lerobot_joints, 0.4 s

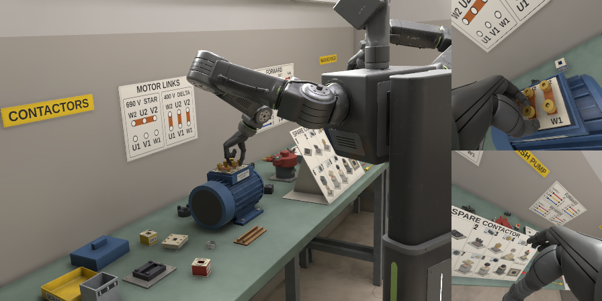R joints 170 73 -133 134 -83 81 -125, 384 -265 432, 0 0 -100, 100 0 0, 81, tips 13 -10 103, 18 89 104, 3 90 105, -11 90 102, -24 88 86. L joints 118 39 -133 123 66 -80 133, 476 215 197, -1 -3 -100, -67 -74 2, 13, tips 12 -21 104, 13 -57 105, 5 -36 62, -8 -34 55, -18 -33 50. Torso joints 766. Base. Camera -810 971 599, 85 -48 -23, -50 -86 -7
{"right_j1.pos": 169.9, "right_j2.pos": 73.1, "right_j3.pos": -133.4, "right_j4.pos": 133.7, "right_j5.pos": -82.9, "right_j6.pos": 81.0, "right_j7.pos": -124.5, "right_grip.pos": 100, "right_thumb_x.pos": 12.6, "right_thumb_y.pos": -10.4, "right_thumb_z.pos": 103.3, "right_index_x.pos": 17.7, "right_index_y.pos": 89.0, "right_index_z.pos": 104.3, "right_middle_x.pos": 3.3, "right_middle_y.pos": 89.6, "right_middle_z.pos": 105.3, "right_ring_x.pos": -10.5, "right_ring_y.pos": 89.9, "right_ring_z.pos": 102.2, "right_little_x.pos": -23.7, "right_little_y.pos": 87.9, "right_little_z.pos": 85.8, "left_j1.pos": 117.7, "left_j2.pos": 39.4, "left_j3.pos": -132.9, "left_j4.pos": 122.6, "left_j5.pos": 65.5, "left_j6.pos": -80.2, "left_j7.pos": 133.0, "left_grip.pos": 16, "left_thumb_x.pos": 12.5, "left_thumb_y.pos": -21.3, "left_thumb_z.pos": 104.3, "left_index_x.pos": 13.0, "left_index_y.pos": -56.8, "left_index_z.pos": 105.2, "left_middle_x.pos": 5.5, "left_middle_y.pos": -36.3, "left_middle_z.pos": 61.7, "left_ring_x.pos": -8.3, "left_ring_y.pos": -33.6, "left_ring_z.pos": 55.2, "left_little_x.pos": -18.0, "left_little_y.pos": -32.6, "left_little_z.pos": 49.6, "t1.pos": 766.3, "forward.pos": 0.0, "left.pos": 0.0, "turn_left.pos": 0.0}

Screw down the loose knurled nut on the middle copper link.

{"right_j1.pos": 169.9, "right_j2.pos": 73.3, "right_j3.pos": -133.5, "right_j4.pos": 133.9, "right_j5.pos": -83.0, "right_j6.pos": 81.0, "right_j7.pos": -124.5, "right_grip.pos": 100, "right_thumb_x.pos": 12.5, "right_thumb_y.pos": -10.3, "right_thumb_z.pos": 103.3, "right_index_x.pos": 17.8, "right_index_y.pos": 89.0, "right_index_z.pos": 104.3, "right_middle_x.pos": 3.3, "right_middle_y.pos": 89.6, "right_middle_z.pos": 105.3, "right_ring_x.pos": -10.6, "right_ring_y.pos": 89.9, "right_ring_z.pos": 102.2, "right_little_x.pos": -23.7, "right_little_y.pos": 87.8, "right_little_z.pos": 85.8, "left_j1.pos": 121.5, "left_j2.pos": 30.0, "left_j3.pos": -138.3, "left_j4.pos": 117.0, "left_j5.pos": 78.7, "left_j6.pos": -81.1, "left_j7.pos": 146.6, "left_grip.pos": 16, "left_thumb_x.pos": 13.2, "left_thumb_y.pos": -21.3, "left_thumb_z.pos": 104.2, "left_index_x.pos": 12.8, "left_index_y.pos": -57.1, "left_index_z.pos": 105.2, "left_middle_x.pos": 4.7, "left_middle_y.pos": -36.4, "left_middle_z.pos": 62.4, "left_ring_x.pos": -8.3, "left_ring_y.pos": -33.6, "left_ring_z.pos": 55.4, "left_little_x.pos": -17.4, "left_little_y.pos": -32.7, "left_little_z.pos": 49.0, "t1.pos": 767.4, "forward.pos": 0.0, "left.pos": 0.1, "turn_left.pos": 0.0}
